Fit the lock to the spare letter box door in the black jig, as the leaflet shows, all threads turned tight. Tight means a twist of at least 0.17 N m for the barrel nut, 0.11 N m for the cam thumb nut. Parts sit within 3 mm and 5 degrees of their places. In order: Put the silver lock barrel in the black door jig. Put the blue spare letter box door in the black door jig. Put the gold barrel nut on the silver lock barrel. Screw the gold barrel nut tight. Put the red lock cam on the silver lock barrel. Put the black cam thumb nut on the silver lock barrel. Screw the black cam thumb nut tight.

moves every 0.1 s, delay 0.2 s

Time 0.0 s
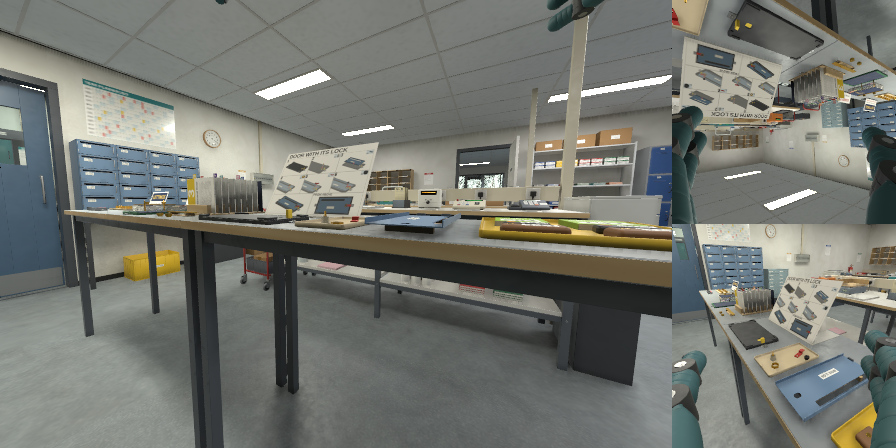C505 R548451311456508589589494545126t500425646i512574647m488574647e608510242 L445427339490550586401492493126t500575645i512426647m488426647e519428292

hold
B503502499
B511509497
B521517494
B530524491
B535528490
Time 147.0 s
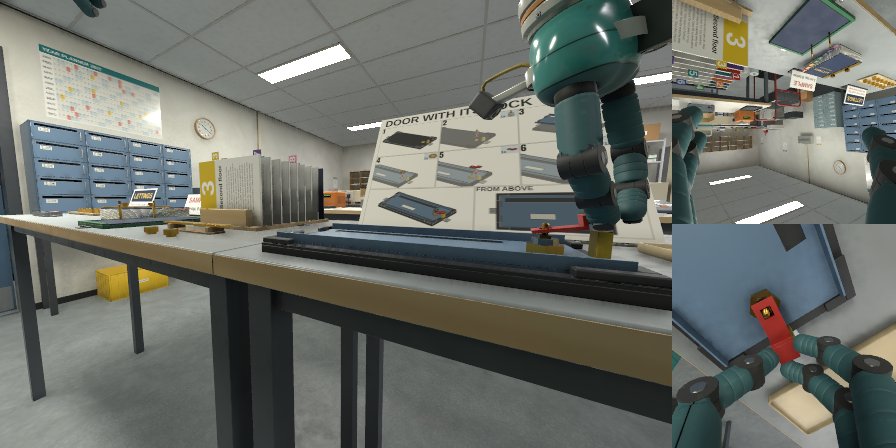C505 R554503296523597495583484554005t500487644i512515646m488504645e597445251 L399433336491550586400492494126t500575645i512426647m488426647e477405303

R499501499
R499501499
R499501498
Ri500486495m500500501
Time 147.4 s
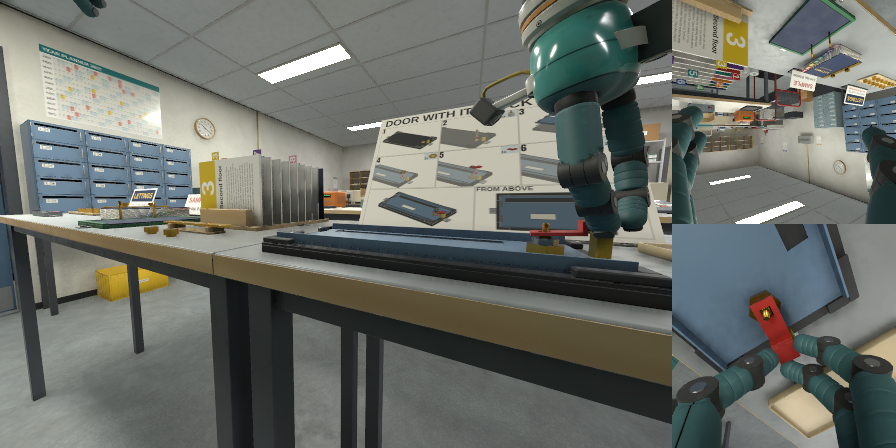C505 R554504296523597495583483554005t500488644i512515646m488504645e598445251 L399433336491550586400492495126t500575645i512426647m488426647e477405303

R499501498t500508497i500485494
R500501498t500509496i500484493m500498500
R501501498499500500500t500511496i500482493m500496499
R501501499i500482492m500496498
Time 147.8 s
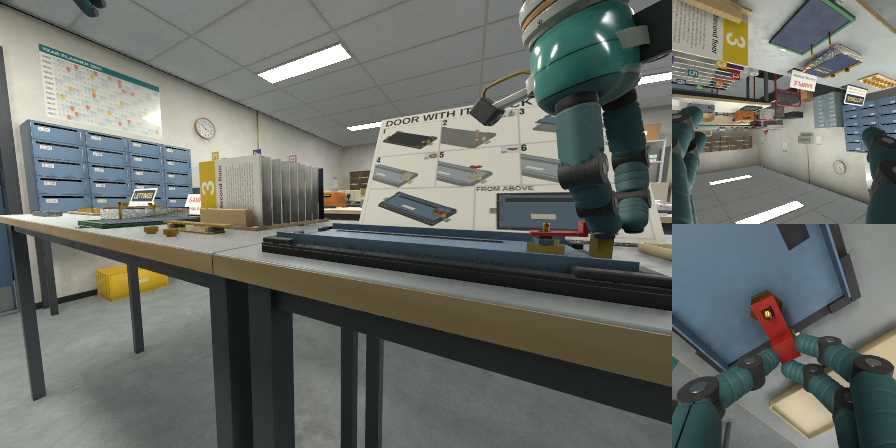C505 R554504296523597495583483554005t500488644i512516646m488505646e598445251 L399433336491550586400492495126t500575645i512426647m488426647e477405303

R501501499
R502501500t500511495m500498499
hold
R501501501
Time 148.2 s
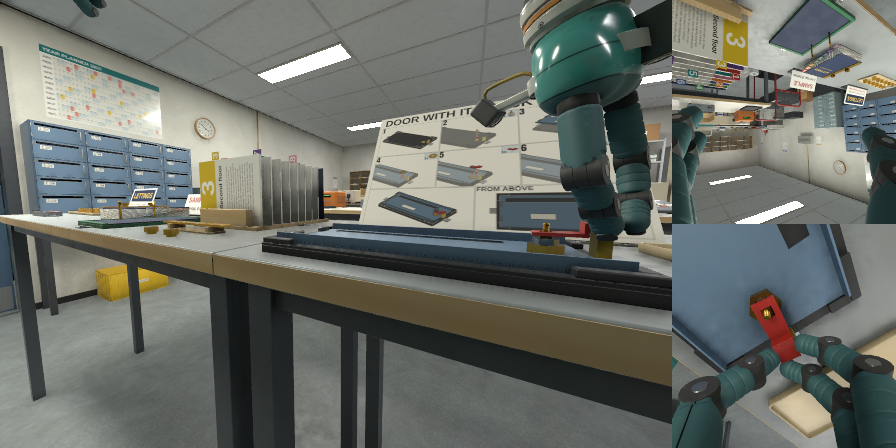C505 R555505296523597495582484554004t500488644i512516646m488503645e598446251 L399433336491550586400492495126t500575645i512426647m488426647e477405303

hold
R499501500
R498501498
R498500497
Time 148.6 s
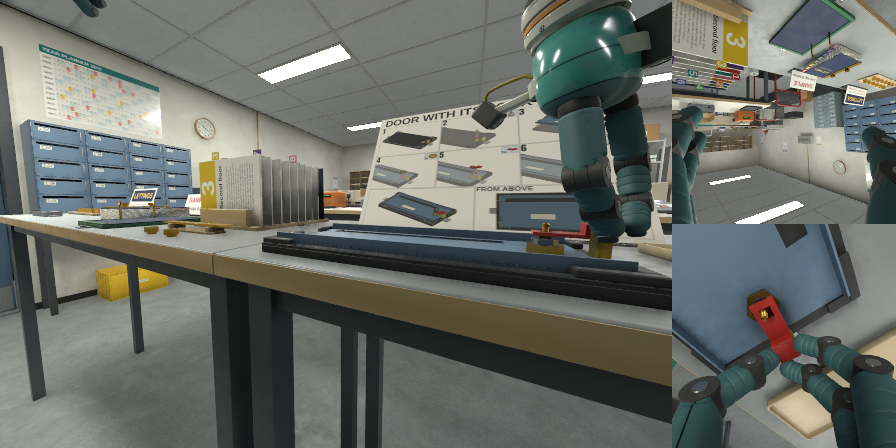C505 R555505296523597494583484554004t500488644i512515646m488503646e598446251 L399433336491550586400492495126t500575645i512426647m488426647e477405303

R499500497i500483493e499496499
hold
hold
R498498500496499496500
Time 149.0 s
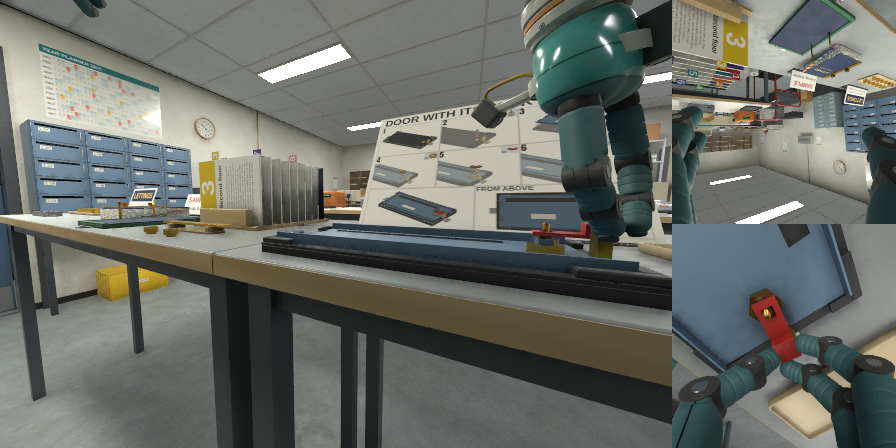C505 R555505296523597495583483554004t500489644i512516646m488504646e598445251 L399433336491550586400492495126t500575645i512426647m488426647e477405303

R497496501493498492500e479489512
R495495502493499491500t500510496i500481492e474481511
R495495501494500492500e475482509
R498497501496500494500e484489505
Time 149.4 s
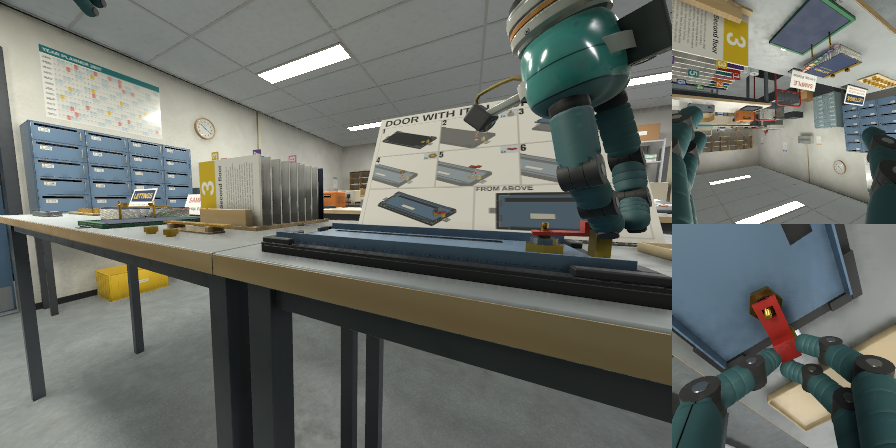C505 R554504296529595490581482556004t500489644i512517646m488504646e594443254 L399433336491550586400492494126t500575645i512426647m488426647e477405303

hold
hold
hold
R500501500
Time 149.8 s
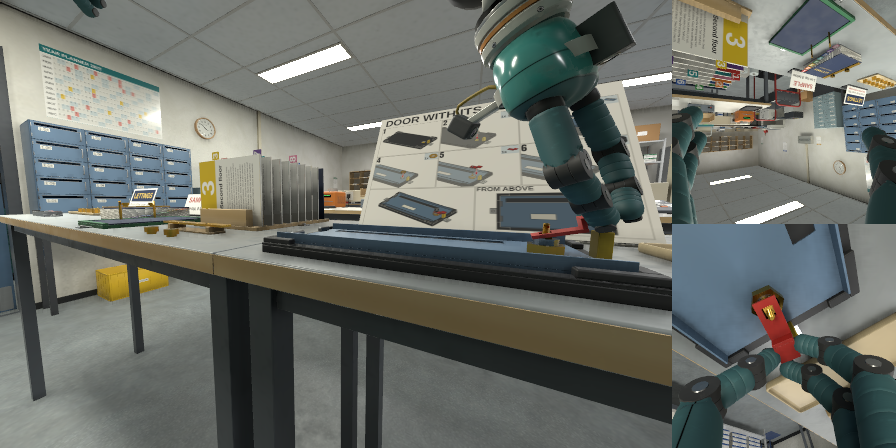C505 R553503296536592484579478557004t500488645i512516646m488503646e587438256 L399433336491550586400492494126t500575645i512426647m488426647e477405303

R501502500
R501502500
R500502500
hold
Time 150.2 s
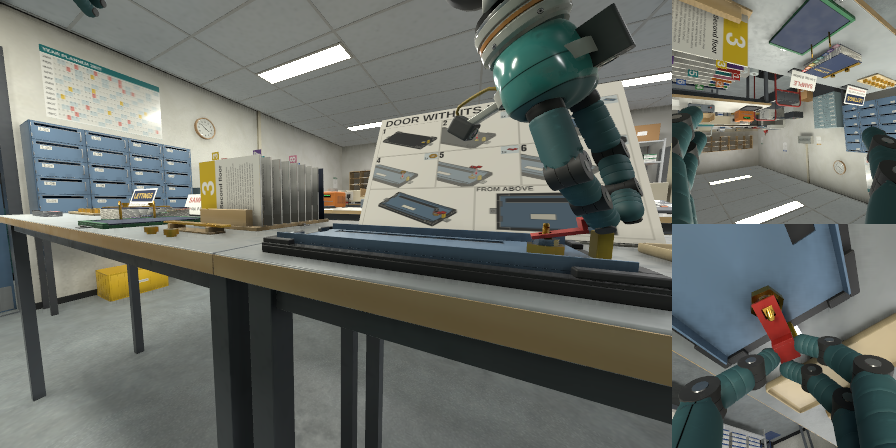C505 R554503296536592484579478557004t500488645i512516646m488503646e587438256 L399433336491550586400492495126t500575645i512426647m488426647e477405303

R500501499
R501501500
hold
hold
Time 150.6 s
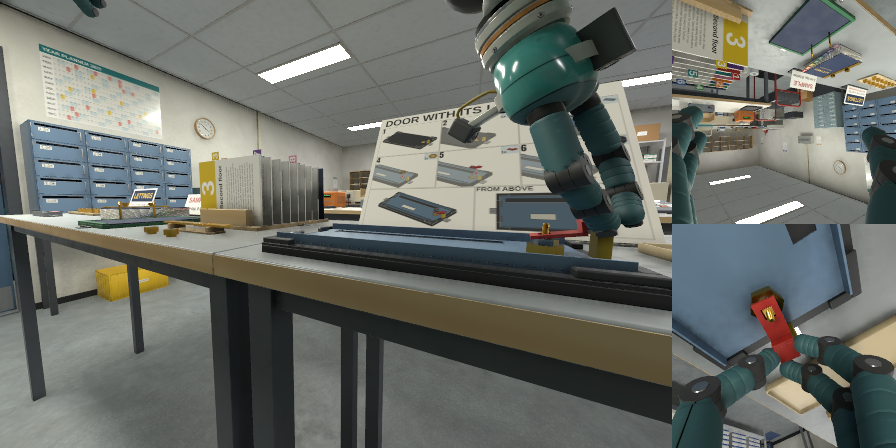C505 R554504296536592484579478557004t500488645i512516646m488503646e587438256 L399433336491550586400492495126t500575645i512426647m488426647e477405303

R501500499
R501501498
R500501498
R501501499
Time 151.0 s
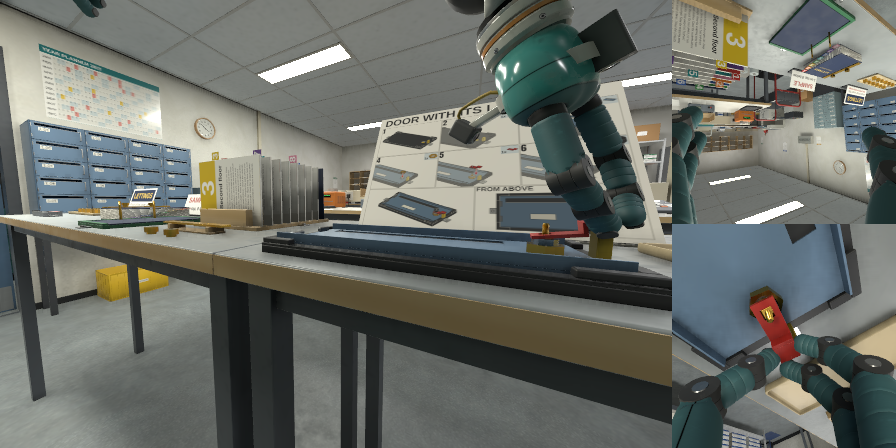C505 R554504296536592484579478557004t500488645i512516646m488503646e587439256 L399433336491550586400492495126t500575645i512426647m488426647e477405303

hold
R502501500
Rt500511495i500483493m500499500
R501502500
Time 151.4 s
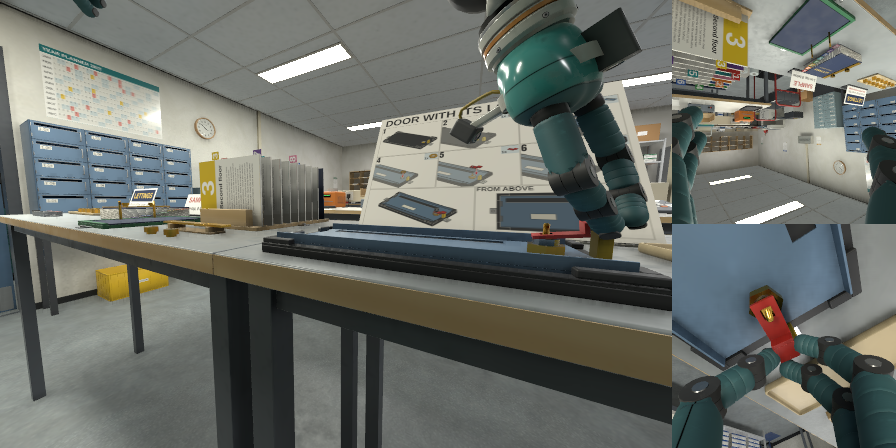C505 R554504296536592485579478557004t500488645i512516646m488503646e587439256 L399433336491550586400492495126t500575645i512426647m488426647e477405303

hold
hold
R501502500
hold
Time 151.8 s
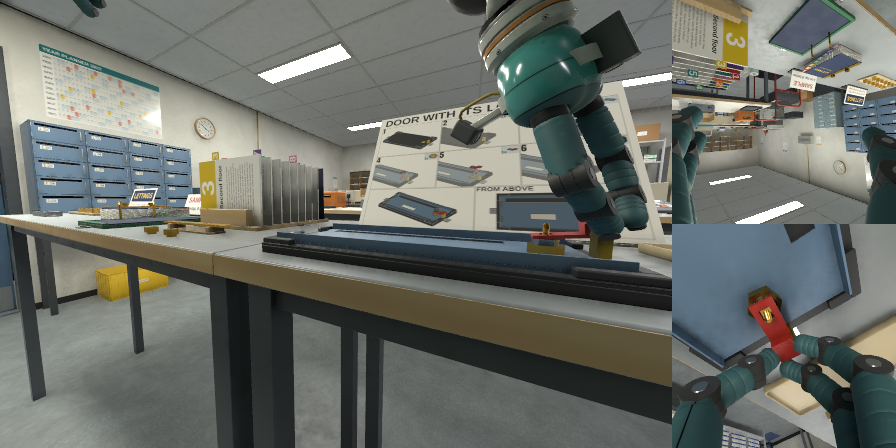C505 R554504296536592485579478557004t500488645i512515646m488503646e587439256 L399433336491550586400492495126t500575645i512426647m488426647e477405303

R501501500
R501501500
hold
Rt500509496i500487495
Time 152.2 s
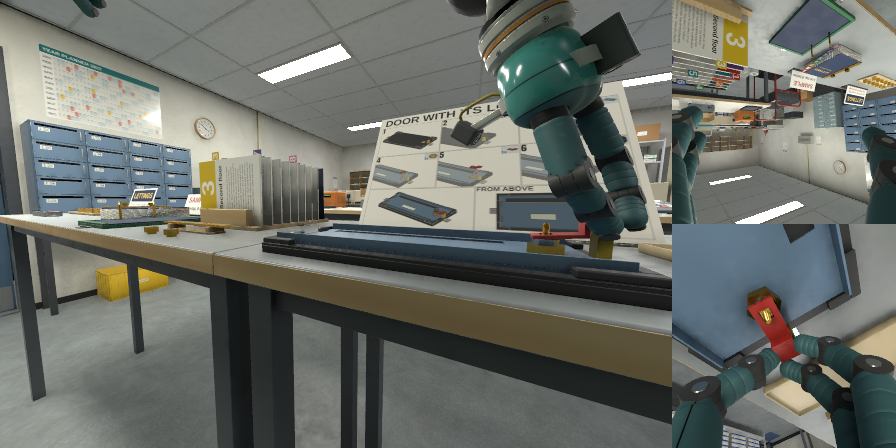C505 R554504296536592485579478557004t500488645i512515646m488503646e587439256 L399433336491550586400492495126t500575645i512426647m488426647e477405303

Rt500503499i500495499m500499500
Rt500499500i500501500m500501500
Rt500498500i500502500m500503500
Rt500497500i500503500m500504500
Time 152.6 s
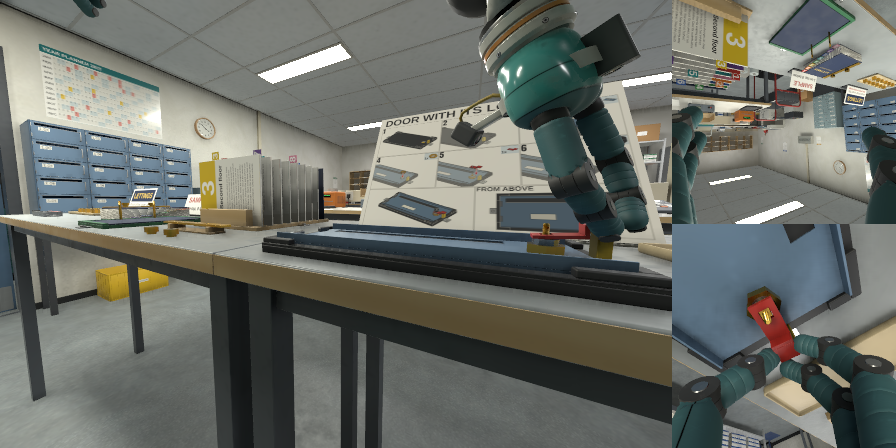C505 R554505296536592484579478557004t500488645i512516646m488503646e588439256 L399433336491550586400492495126t500575645i512426647m488426647e477405303

Rt500496500i500504500m500505500
Rt500493500i500507500m500514500
Rt500495500i500505500
Ri500501500
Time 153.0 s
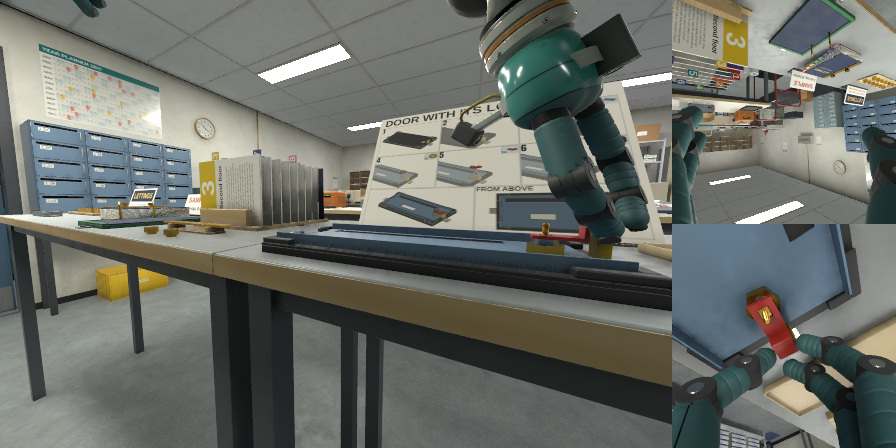C505 R555505296536592484579478557011t500484645i512519646m488507646e588439256 L399433336491550586400492495126t500575645i512426647m488426647e477405303

Ri500497500
R500498500
R503488500501500501500
R508478499503500503500t500503500i500497500m500498500
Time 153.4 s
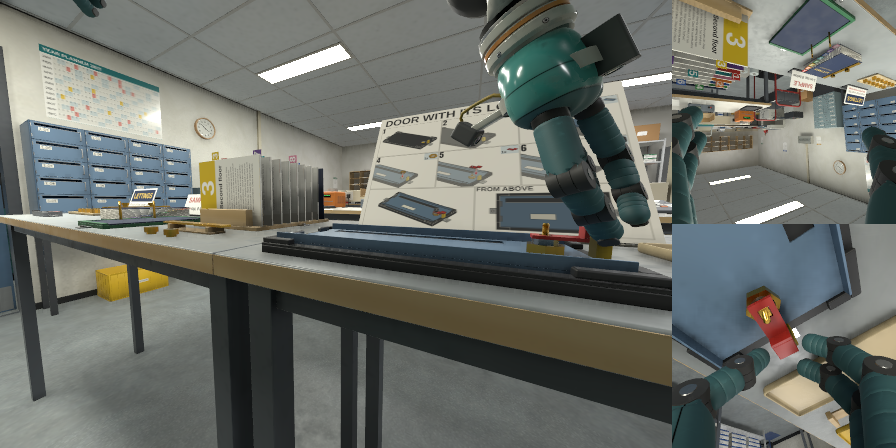C505 R555505296536592484579478557023t500479645i512522646m488519646e588439256 L399433336491550586400492495126t500575645i512426647m488426647e477405303

R519478496511499507500t500501500i500500501m500499500
R531482494519499512500t500506498i500497499m500496499
R542486493526500515500t500501500i500499500m500500501
R549489492528501514500t500506498i500495498m500496499
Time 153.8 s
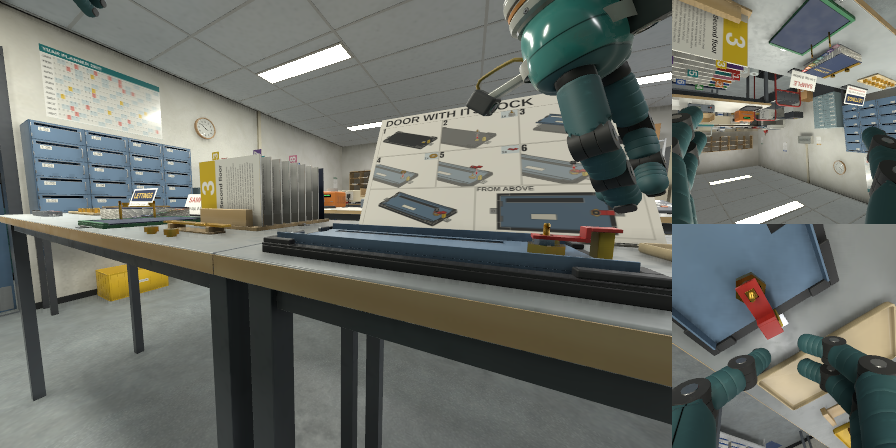C505 R559498296532595492580478556020t500481645i512519646m488518646e594436250 L399433336491550586400492495126t500575645i512426647m488426647e477405303

R554492492519503508500t500499501i500498501m500500501e541511433
R557495493507505503500t500502500i500498500m500497500e524508451
R556500495494506504500t500497502i500500501m500501501e512509476
R555504496484506506500t500498501e504507496
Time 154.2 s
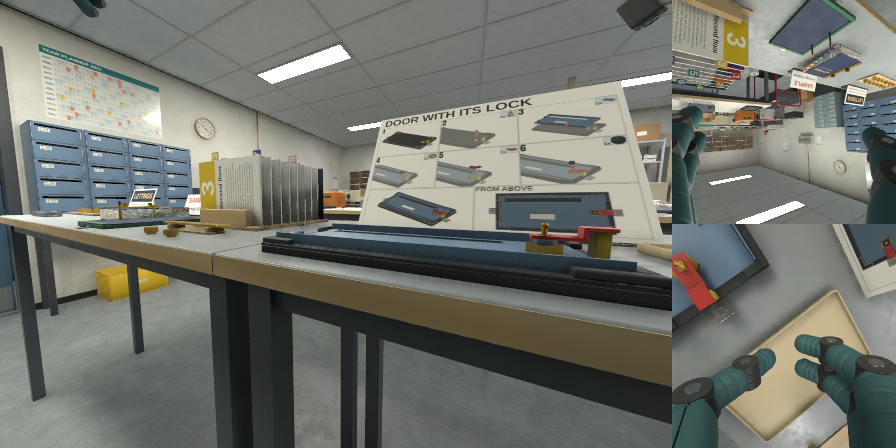C505 R579493293514595526585475546014t500485644i512516645m488516646e617439220 L399433335491550586400492495126t500575645i512426647m488426647e477405303

R548506497482504508500
R539505497486503509500
R528507497491502507500
R518508499496501503500
